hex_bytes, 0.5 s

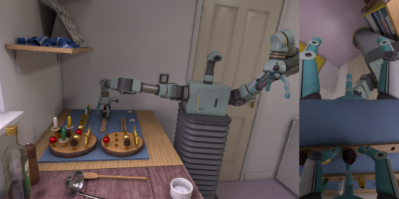R -304 513 1318, 0 100 0, -40 0 -92, 50, tips 0 -33 147, 29 17 147, -29 16 146. L 586 150 859, 0 100 0, -100 0 1, 142, tips 0 82 147, 71 -41 147, -71 -41 147. Base. Camera 568, 2 27 96, 100 -8 0

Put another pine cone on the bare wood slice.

800800800800800800DB180086B80079D7C680184D7D8800800800800800800800000800800800800800800800800800800800800
